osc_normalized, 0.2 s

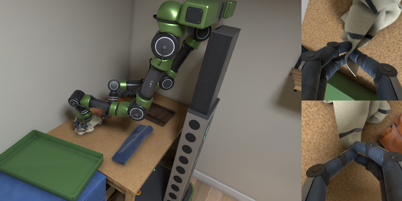R 465 157 85, 35 1 -94, 80 -53 29, 0, tips 0 -1 144, 12 10 146, -12 10 147. L 514 345 87, 39 0 -92, -83 -44 -35, 0, tips 0 2 145, 12 -8 144, -12 -7 148. Base. Camera -272 1025 939, 37 -77 -52, -86 -50 13

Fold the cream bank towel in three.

[0.000, -0.002, 0.153, 0.000, 0.000, 0.000, 1.00, 0.000, 0.000, 0.000, 0.000, 0.000, 0.000, 0.000, 0.000, 0.000, -0.004, 0.002, 0.153, 0.000, 0.000, 0.000, 1.00, 0.000, 0.000, 0.000, 0.000, 0.000, 0.000, 0.000, 0.000, 0.000, 0.000, 0.000, 0.000]
